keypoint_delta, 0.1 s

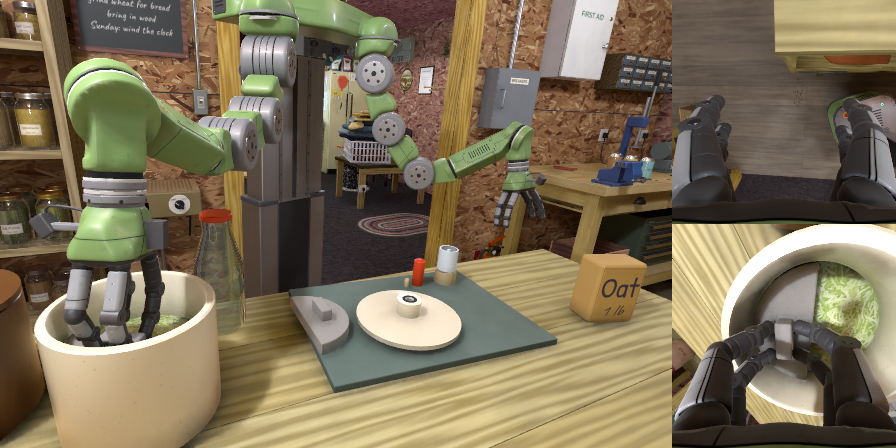R -232 264 370, -1 99 -17, 0 17 99, 19, tips 18 -17 147, 18 18 147, -18 17 147, -18 -18 147. L 589 327 1132, 15 98 -14, -92 9 -39, 126, tips 18 74 147, 18 -74 147, -18 -74 147, -18 74 147. Base. Camera 396, 1 31 95, 100 -4 0

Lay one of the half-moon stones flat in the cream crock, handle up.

R500500500500499496500501505t500497500i500503500m500503500r500497500 L500500500 B500500500
